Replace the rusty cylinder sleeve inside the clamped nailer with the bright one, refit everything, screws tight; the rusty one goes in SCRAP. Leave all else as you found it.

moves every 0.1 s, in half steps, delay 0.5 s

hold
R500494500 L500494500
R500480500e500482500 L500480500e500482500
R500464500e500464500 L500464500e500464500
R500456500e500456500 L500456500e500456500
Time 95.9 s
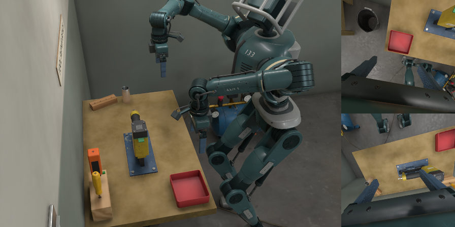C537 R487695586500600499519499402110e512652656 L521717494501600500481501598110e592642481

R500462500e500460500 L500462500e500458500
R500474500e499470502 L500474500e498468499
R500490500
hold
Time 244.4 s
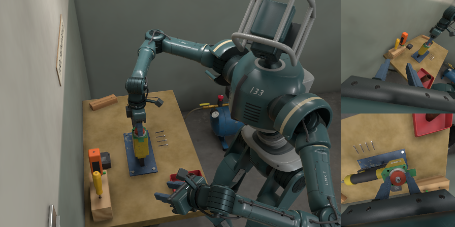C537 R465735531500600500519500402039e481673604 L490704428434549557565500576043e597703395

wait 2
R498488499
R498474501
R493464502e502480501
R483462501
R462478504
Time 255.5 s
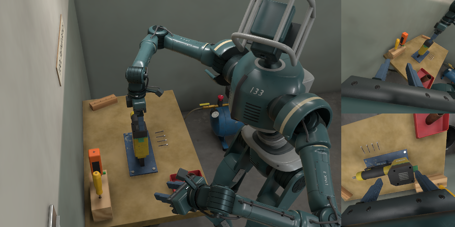C537 R466726538500600500519500402088e485670611 L490704428434549557566500576043e597703395

R526576563502500499460
R523580560502500501468
R523580558
R523580558
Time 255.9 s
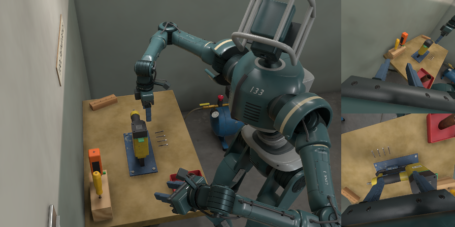C537 R474732556500600499519499402069e498674627 L490704428434549557566500576043e597703395

R526580557
R524578556
R522578556
R521572552
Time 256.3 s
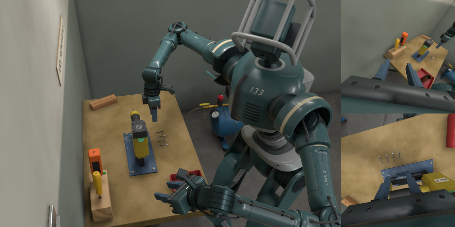C537 R479750569500600500519500402033e509679636 L490704428434549557566500576043e597703395

R519562545
R511546528
R505530512
R501514502
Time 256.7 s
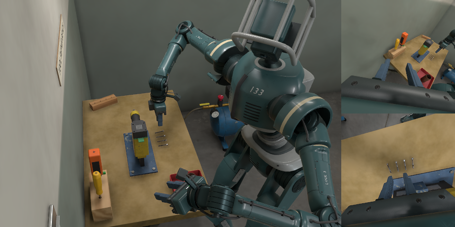C537 R484767582500600500519500402028e517679641 L490704428434549557566500576043e597703395

hold
hold
hold
hold
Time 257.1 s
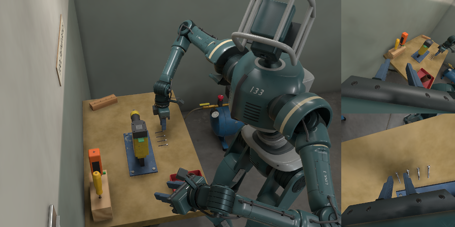C537 R487778589500600500519500402028e518680641 L490704428434549557565500576043e597703395

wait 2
R500508500498498499492
R499516502498494499500
R499522504500490500500
R499526504500488500500
R499524504500490500500
R499516502
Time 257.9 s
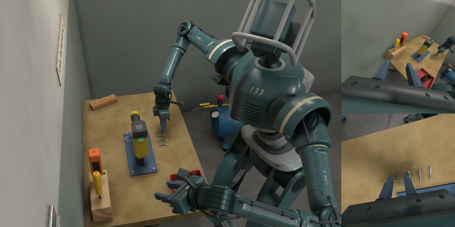C537 R487779589500600500520500402028e518680641 L490704428434549557565500576043e597703395

R500508500
hold
R500500500500500500480
hold
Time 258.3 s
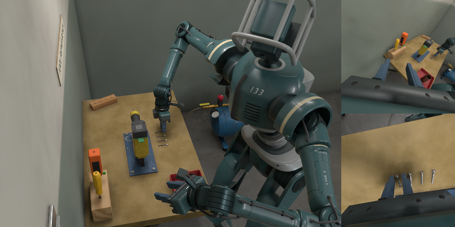C537 R487784589500600500527500404020e515681639 L490704428434549557565500576043e597703395

R500500500
hold
hold
hold
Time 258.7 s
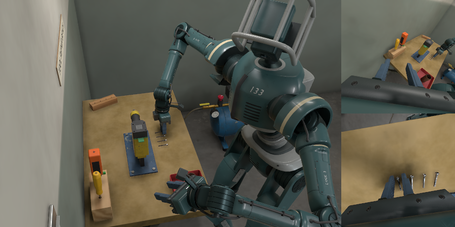C537 R487785589500600500528500404019e514681639 L490704428434549557565500576043e597703395

R498488499
R497476495
R490462476500504500500
R479450457500506500500
R469442441500506500500
